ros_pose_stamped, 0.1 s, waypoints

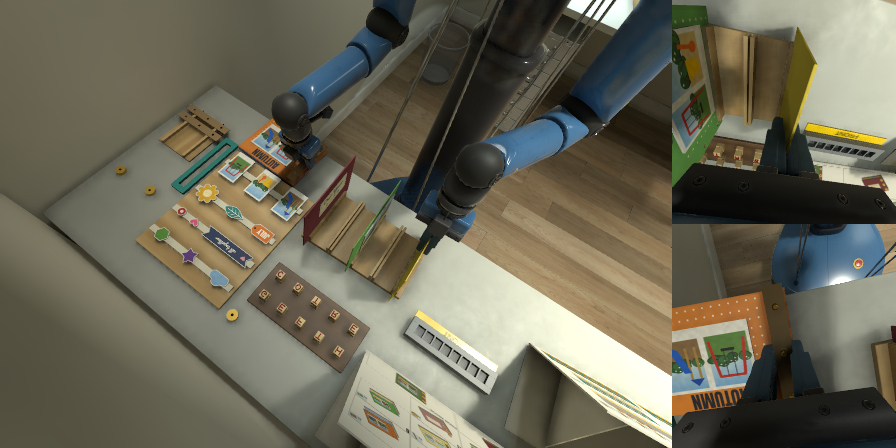R 357 -209 39, -25 -3 -97, -11 99 0, 21. L 376 173 126, 26 6 -96, -18 98 2, 6. Base. Camera 759 201 788, -38 -26 -89, -69 72 8
right_pose: {position: {x: 0.3569, y: -0.2089, z: 0.0386}, orientation: {x: 0.056, y: -0.990, z: 0.008, w: 0.126}}
right_gripper: {position: 0.0207}
left_pose: {position: {x: 0.3757, y: 0.1728, z: 0.1256}, orientation: {x: -0.091, y: 0.987, z: 0.020, w: 0.133}}
left_gripper: {position: 0.0058}
base: {forward: 0.0000, left: 0.0000, turn_left: 0.000}

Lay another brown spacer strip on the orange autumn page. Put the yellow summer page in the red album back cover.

right_pose: {position: {x: 0.3579, y: -0.2092, z: 0.0375}, orientation: {x: 0.056, y: -0.991, z: 0.007, w: 0.120}}
right_gripper: {position: 0.0000}
left_pose: {position: {x: 0.3760, y: 0.1723, z: 0.1265}, orientation: {x: -0.095, y: 0.986, z: 0.020, w: 0.133}}
left_gripper: {position: 0.0000}
base: {forward: -0.0002, left: 0.0002, turn_left: 0.000}
